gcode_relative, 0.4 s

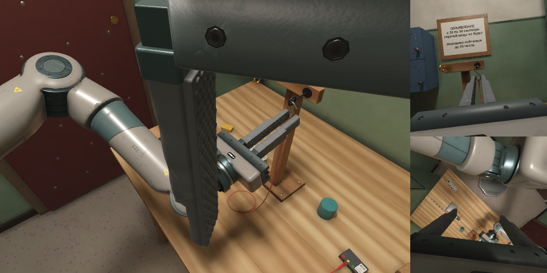R 259 -255 1368, 0 0 -100, 0 100 0, 128. L 632 -232 1154, 80 -57 20, -59 -81 4, 17. Camera 182 -219 1520, 67 26 -69, 32 -95 -5

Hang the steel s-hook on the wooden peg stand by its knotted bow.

T2 G91 G1 X-0.4 Y-0.1 Z-0.3 A0.0 B0.0 C0.0 S39.9
